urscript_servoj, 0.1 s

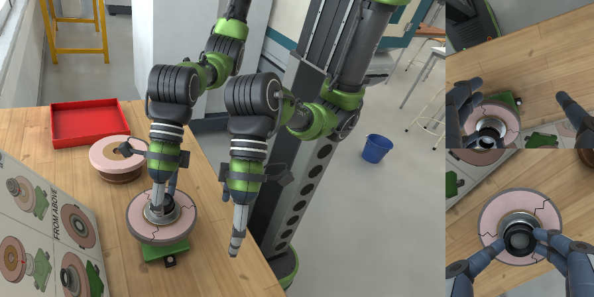R joints -48 26 78 9 -65 166, 480 240 124, 0 0 -100, -49 -87 0, 37, tips 0 -28 144, 12 26 146, -12 26 145. L joints 14 -13 131 -30 -90 -137, 378 353 152, -1 0 -100, 43 90 0, 104, tips 0 61 146, 12 -60 147, -12 -60 147. Torso joints 743. Base. Camera 604 630 577, -43 -68 -60, -89 43 15
servoj([-0.8311, 0.4495, 1.3624, 0.1623, -1.1326, 2.8937]) # right
rq_move(181) # right
set_thumb([0.000, -0.028, 0.144]) # right
set_index([0.012, 0.026, 0.146]) # right
set_middle([-0.012, 0.026, 0.145]) # right
servoj([0.2419, -0.2217, 2.2784, -0.5239, -1.5720, -2.3883]) # left
rq_move(44) # left
set_thumb([0.000, 0.061, 0.146]) # left
set_index([0.012, -0.060, 0.147]) # left
set_middle([-0.012, -0.060, 0.147]) # left
set_torso([0.743])
set_base([0.000, 0.000, 0.0000])

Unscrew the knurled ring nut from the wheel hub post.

servoj([-0.8213, 0.4512, 1.3628, 0.2215, -1.1525, 2.8018]) # right
rq_move(212) # right
set_thumb([0.000, -0.003, 0.136]) # right
set_index([0.012, 0.009, 0.141]) # right
set_middle([-0.012, 0.010, 0.141]) # right
servoj([0.2405, -0.2232, 2.2799, -0.5248, -1.5722, -2.3871]) # left
rq_move(43) # left
set_thumb([0.000, 0.062, 0.146]) # left
set_base([0.000, 0.000, -0.0004])
